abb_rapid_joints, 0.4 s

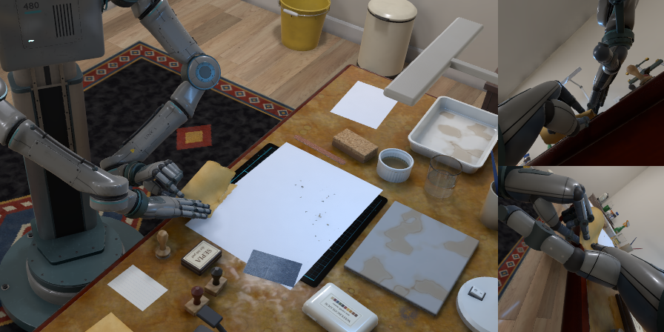R joints 77 2 69 47 -21 -47 -81, 580 144 -25, 16 20 -97, -22 96 16, 93, tips 123 8 34, 27 142 91, 4 150 97, -17 141 93, -39 120 81. L joints 35 37 86 94 -119 143 -121, 507 190 10, 82 48 -31, -26 -18 -95, 0, tips 16 -41 123, 16 -61 122, 6 -38 87, -9 -32 79, -18 -32 70. Torso joints 753. Camera 1628 -213 1104, -68 36 -64, 41 91 7
T_ROB_R: MoveAbsJ [77.4,2.3,69.1,47.0,-20.5,-47.1,-80.8], vmax, fine, tool0;
T_ROB_R: g_MoveTo 93.1;
T_ROB_R: Set_thumb [122.6,7.6,34.0];
T_ROB_R: Set_index [26.6,141.5,90.7];
T_ROB_R: Set_middle [4.5,150.0,96.5];
T_ROB_R: Set_ring [-17.2,141.4,93.0];
T_ROB_R: Set_little [-39.4,120.3,81.2];
T_ROB_L: MoveAbsJ [35.3,36.9,86.4,94.0,-118.6,143.2,-120.8], vmax, fine, tool0;
T_ROB_L: g_MoveTo 0.0;
T_ROB_L: Set_thumb [15.7,-41.2,122.8];
T_ROB_L: Set_index [15.9,-61.2,122.0];
T_ROB_L: Set_middle [6.0,-37.5,87.4];
T_ROB_L: Set_ring [-9.1,-31.8,79.0];
T_ROB_L: Set_little [-17.7,-32.2,70.0];
Set_torso [752.7];

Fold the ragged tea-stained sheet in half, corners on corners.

T_ROB_R: MoveAbsJ [77.5,2.1,68.8,46.9,-20.7,-47.0,-80.6], vmax, fine, tool0;
T_ROB_R: Set_thumb [122.5,7.1,33.8];
T_ROB_R: Set_index [26.9,140.5,92.1];
T_ROB_R: Set_middle [4.5,149.8,97.2];
T_ROB_R: Set_ring [-17.2,141.2,92.6];
T_ROB_R: Set_little [-40.1,120.4,80.6];
T_ROB_L: g_MoveTo 0.4;
T_ROB_L: Set_thumb [14.7,-42.2,121.8];
T_ROB_L: Set_index [15.1,-62.6,122.7];
T_ROB_L: Set_middle [6.1,-36.4,86.9];
T_ROB_L: Set_ring [-9.0,-31.5,77.9];
T_ROB_L: Set_little [-17.2,-32.2,70.5];
